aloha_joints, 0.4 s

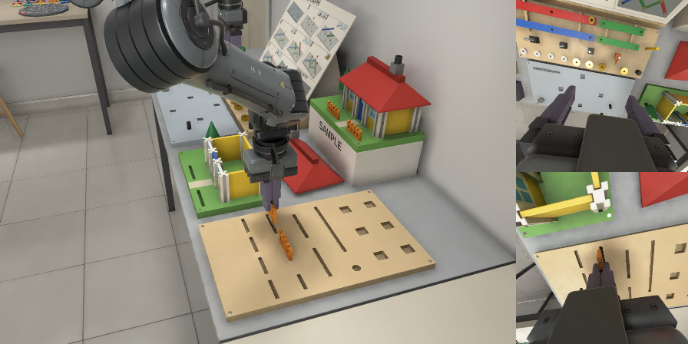R joints -4 42 -45 94 -43 -51 0, 238 -256 55, 0 0 -100, 100 -1 0, 5. L joints -22 -1 5 117 6 -94 -11, 300 280 196, 0 0 -100, 0 -100 0, 94. Torso joints 686. Base. Camera 2 -941 611, 24 80 -55, 95 -30 -1
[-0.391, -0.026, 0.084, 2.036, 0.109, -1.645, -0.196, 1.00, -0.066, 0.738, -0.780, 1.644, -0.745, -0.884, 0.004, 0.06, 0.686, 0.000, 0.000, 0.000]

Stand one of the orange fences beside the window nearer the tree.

[-0.392, -0.026, 0.083, 2.037, 0.109, -1.645, -0.196, 1.00, -0.131, 0.687, -0.716, 1.900, -1.027, -1.098, 0.294, 0.00, 0.686, 0.000, 0.000, 0.000]
